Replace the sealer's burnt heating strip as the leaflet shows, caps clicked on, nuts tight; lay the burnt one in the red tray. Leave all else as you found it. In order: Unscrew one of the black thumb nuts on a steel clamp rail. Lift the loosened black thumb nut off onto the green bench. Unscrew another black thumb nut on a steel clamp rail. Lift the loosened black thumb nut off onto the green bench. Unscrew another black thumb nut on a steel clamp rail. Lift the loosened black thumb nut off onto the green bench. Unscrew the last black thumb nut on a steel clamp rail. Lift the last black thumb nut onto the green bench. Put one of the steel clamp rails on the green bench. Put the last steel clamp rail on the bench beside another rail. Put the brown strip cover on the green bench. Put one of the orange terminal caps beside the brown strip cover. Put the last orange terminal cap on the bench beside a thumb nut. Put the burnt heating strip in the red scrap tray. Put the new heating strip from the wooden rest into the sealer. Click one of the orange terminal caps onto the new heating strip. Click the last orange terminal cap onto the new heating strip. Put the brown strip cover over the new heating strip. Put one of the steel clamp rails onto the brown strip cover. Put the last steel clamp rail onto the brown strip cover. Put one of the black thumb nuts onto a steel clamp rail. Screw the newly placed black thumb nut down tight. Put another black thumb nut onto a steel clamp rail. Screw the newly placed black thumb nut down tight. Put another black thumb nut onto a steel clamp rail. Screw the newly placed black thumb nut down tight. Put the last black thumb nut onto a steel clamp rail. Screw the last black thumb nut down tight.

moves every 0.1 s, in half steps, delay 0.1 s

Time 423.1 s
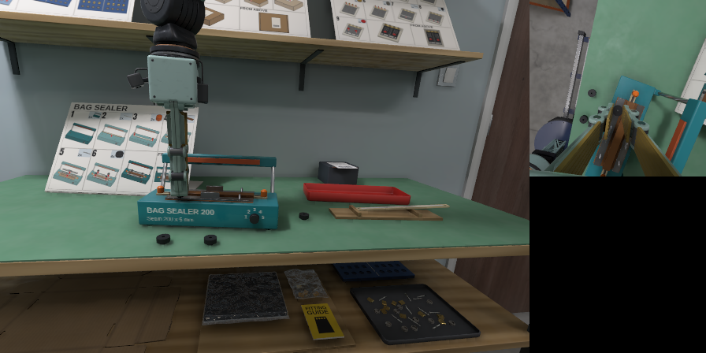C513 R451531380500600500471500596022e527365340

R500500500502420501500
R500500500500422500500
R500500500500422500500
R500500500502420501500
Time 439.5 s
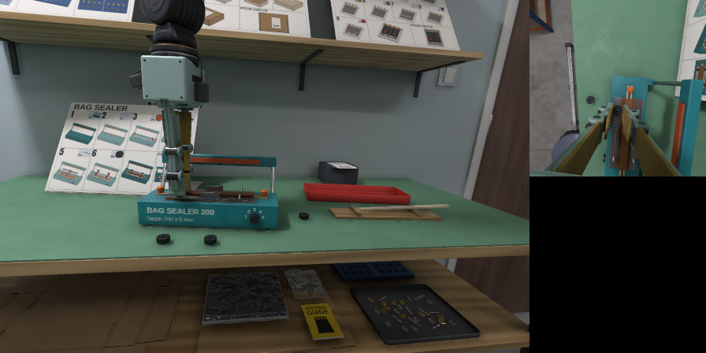C513 R451531380500600500498500600022e528365340

R500500500502420501500
R500500500502420501500
R500500500502420501500
R500500500500422500500
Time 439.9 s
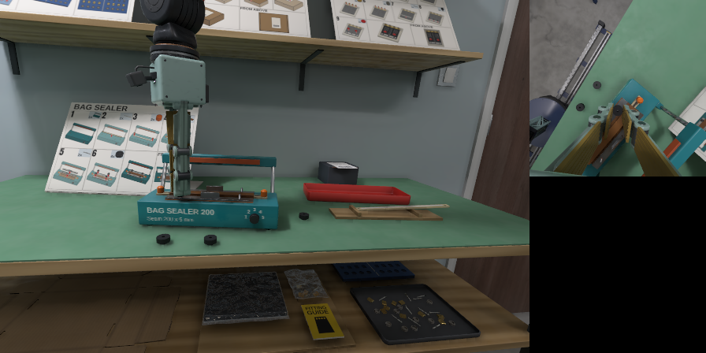C513 R451531380500600500441500581022e528365340

R500500500500422500500
R500500500500420500500
R500500500501420498500
R500500500502420499500
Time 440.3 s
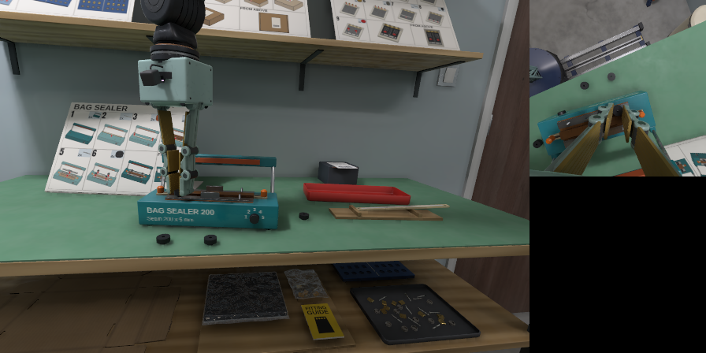C513 R451531380499600500406500533022e528365340

R500500500500422500500
R500500500500422500500
R500500500500438500500
R500500500500470500500
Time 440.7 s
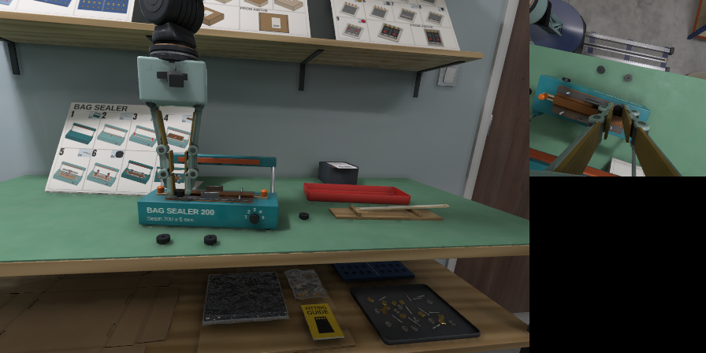C513 R451531380500600500403500474022e527365340

hold
R500500500500500500500
hold
hold
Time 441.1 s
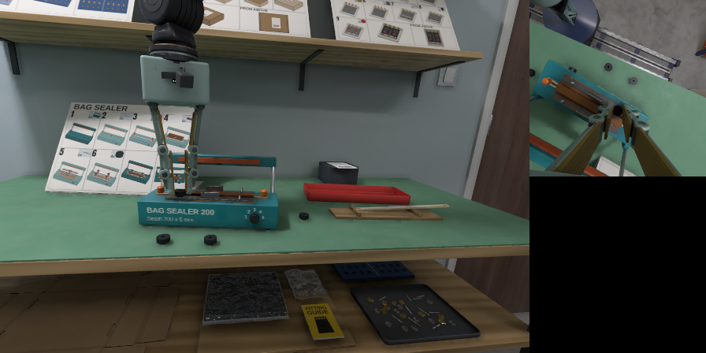C513 R451531380500600500408500461022e527365340

R500500500500500500510
R500500500500500500508
hold
hold
